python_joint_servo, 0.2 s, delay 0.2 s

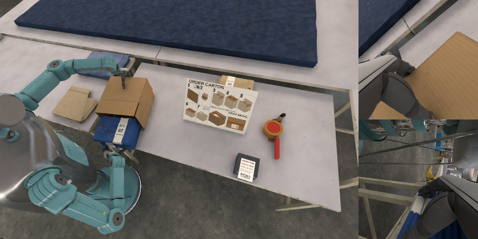R joints 13 40 -55 118 69 -42 -110, 277 -18 780, 50 51 -70, -69 72 3, 96, tips 15 -12 123, 21 106 124, 4 106 125. L joints 93 32 -89 72 65 -84 81, 615 237 962, -20 -16 -97, -75 -61 26, 96, tips 15 12 123, 22 -106 124, 4 -106 125. Torso joints 308. Base. Camera 417 -679 1850, 25 43 -87, 75 -66 -11
right.servo_j([0.229, 0.698, -0.960, 2.060, 1.197, -0.740, -1.915])
right.gripper.move(0.096)
right.move_thumb(0.015, -0.012, 0.123)
right.move_index(0.021, 0.106, 0.124)
right.move_middle(0.004, 0.106, 0.125)
left.servo_j([1.626, 0.553, -1.553, 1.255, 1.141, -1.468, 1.412])
left.gripper.move(0.096)
left.move_thumb(0.015, 0.012, 0.123)
left.move_index(0.022, -0.106, 0.124)
left.move_middle(0.004, -0.106, 0.125)
torso.move(0.308)
base.move(0.000, 0.000, 0.000)

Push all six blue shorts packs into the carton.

right.servo_j([0.305, 0.597, -0.967, 1.958, 1.220, -0.752, -1.938])
right.move_thumb(0.015, -0.012, 0.124)
left.servo_j([1.622, 0.551, -1.555, 1.254, 1.139, -1.465, 1.414])
left.move_index(0.021, -0.105, 0.125)
